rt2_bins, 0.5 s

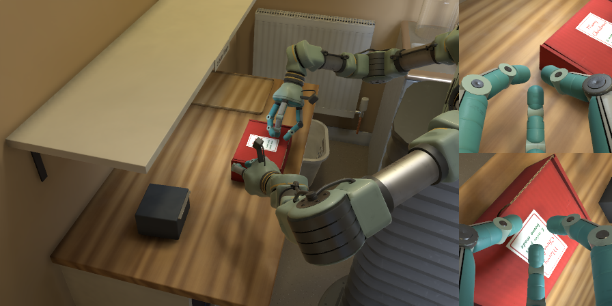R 499 6 116, -5 66 -75, 83 44 33, 29, tips 0 -24 147, 18 11 146, -19 12 146. L 511 210 131, 71 -55 -45, -36 -82 45, 14, tips 0 15 147, 13 -7 147, -13 -7 146. Base. Camera 151 979 886, 36 -68 -64, -88 -47 1

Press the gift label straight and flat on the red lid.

0 138 64 164 128 128 128 183 128 128 128 128 128 128 128 128 128 128 128 128 128 128 128 231 128 128 128 128 128 128 128 128 128 128 128 128
